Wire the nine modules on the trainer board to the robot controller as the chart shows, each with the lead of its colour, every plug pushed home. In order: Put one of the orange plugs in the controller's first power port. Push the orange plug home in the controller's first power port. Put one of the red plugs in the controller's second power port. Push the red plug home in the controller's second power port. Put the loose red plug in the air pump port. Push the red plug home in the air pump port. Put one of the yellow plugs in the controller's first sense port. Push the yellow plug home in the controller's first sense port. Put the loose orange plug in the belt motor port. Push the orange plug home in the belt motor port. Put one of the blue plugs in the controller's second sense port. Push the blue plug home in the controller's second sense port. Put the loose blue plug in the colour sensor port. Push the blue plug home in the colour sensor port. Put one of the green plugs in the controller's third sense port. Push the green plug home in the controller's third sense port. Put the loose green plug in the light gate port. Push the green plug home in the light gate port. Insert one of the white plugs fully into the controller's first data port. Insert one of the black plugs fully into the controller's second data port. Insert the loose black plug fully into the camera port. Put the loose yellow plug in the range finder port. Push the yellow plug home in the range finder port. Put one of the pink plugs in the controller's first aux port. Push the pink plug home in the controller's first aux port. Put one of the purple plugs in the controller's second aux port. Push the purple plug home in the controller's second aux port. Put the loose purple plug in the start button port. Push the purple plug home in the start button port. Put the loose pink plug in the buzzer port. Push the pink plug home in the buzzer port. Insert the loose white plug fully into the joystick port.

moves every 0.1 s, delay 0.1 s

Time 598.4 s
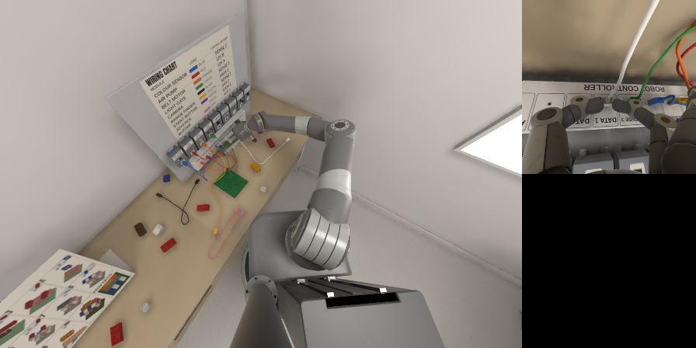C562 R452711429434570526457492410013t500479658i530626656m500516660r470626655e572626356 E496562

R503500500499502502500t500494500i500499501m500508500r500499501
R504500498498503504500t500497500
R506501496497504506500r500499501
R507503495496506507500e516516490
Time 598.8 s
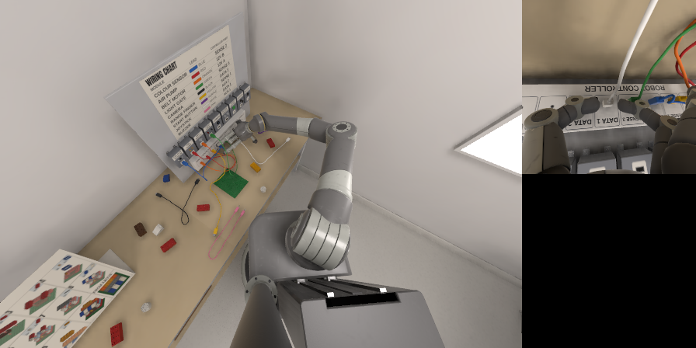C562 R454711429432568526455489412028t500473658i530625656m500524660r470626656e573627355 E496562

R506505495496506507500e514518490
R503507495497504506500t500501500e509517492
R502504498498502504500e506508495
Re501504499
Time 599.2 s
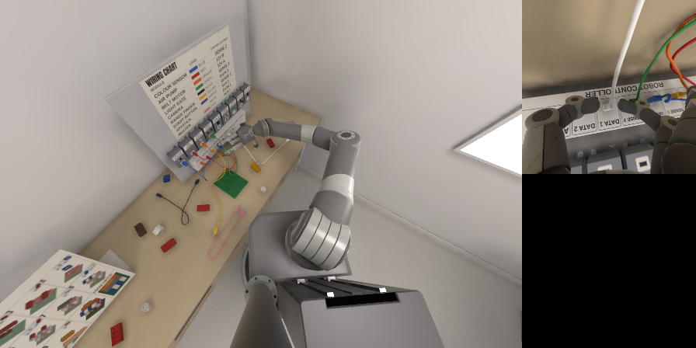C562 R455714427428563528450479416028t500473658i530625656m500524660r470625656e579635352 E496562

R500500500
hold
Rt500504500m500495500
Rt500510500
Rt500504500m500495500
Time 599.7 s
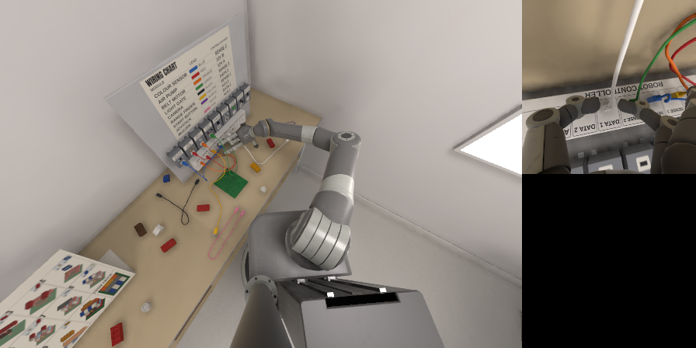C562 R456714427427563528450479416026t500475658i530625656m500523660r470625656e579635351 E496562

Rt500503500m500494500
Rt500502500m500495500
Rm500496500
Rt500504500
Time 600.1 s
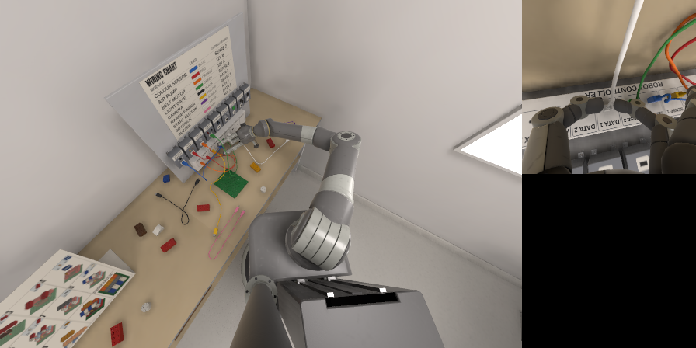C562 R456714427427563528450479416013t500480658i530625656m500516661r470625656e579635351 E496562

Rt500502498i500498502m500494497r500498501
Rt500502500i500500501m500499500r500499500
Rt500501500
R499500500m500502501
